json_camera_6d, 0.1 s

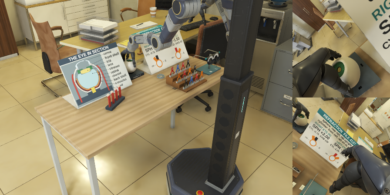R 345 -509 1848, 2 85 52, -76 -32 57, 96, tips 15 -12 123, 21 106 124, 4 106 125, -13 107 122, -28 104 102. L -114 -244 1926, 2 85 53, 56 43 -71, 96, tips 15 14 122, 20 -102 125, 4 -107 125, -12 -108 121, -28 -105 101. Base. Camera 891, -2 -85 -52
{"right": {"position": [0.345, -0.509, 1.848], "rotation": [-0.652, 0.408, -0.639, -0.758, -0.324, 0.566], "gripper": 0.096, "thumb": [0.015, -0.012, 0.123], "index": [0.021, 0.106, 0.124], "middle": [0.004, 0.106, 0.125], "ring": [-0.013, 0.107, 0.122], "little": [-0.028, 0.104, 0.102]}, "left": {"position": [-0.114, -0.244, 1.926], "rotation": [0.829, -0.311, 0.464, 0.558, 0.425, -0.712], "gripper": 0.096, "thumb": [0.015, 0.014, 0.122], "index": [0.020, -0.102, 0.125], "middle": [0.004, -0.107, 0.125], "ring": [-0.012, -0.108, 0.121], "little": [-0.028, -0.105, 0.101]}, "base": [0.000, 0.000, 0.000]}

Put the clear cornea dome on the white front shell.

{"right": {"position": [0.345, -0.508, 1.848], "rotation": [-0.652, 0.409, -0.639, -0.758, -0.325, 0.565], "gripper": 0.096, "thumb": [0.015, -0.012, 0.123], "index": [0.021, 0.106, 0.124], "middle": [0.004, 0.106, 0.125], "ring": [-0.013, 0.107, 0.122], "little": [-0.028, 0.104, 0.102]}, "left": {"position": [-0.114, -0.257, 1.918], "rotation": [0.829, -0.311, 0.464, 0.558, 0.425, -0.712], "gripper": 0.096, "thumb": [0.015, 0.013, 0.122], "index": [0.021, -0.107, 0.123], "middle": [0.004, -0.107, 0.125], "ring": [-0.012, -0.108, 0.121], "little": [-0.029, -0.106, 0.101]}, "base": [0.000, 0.000, 0.000]}
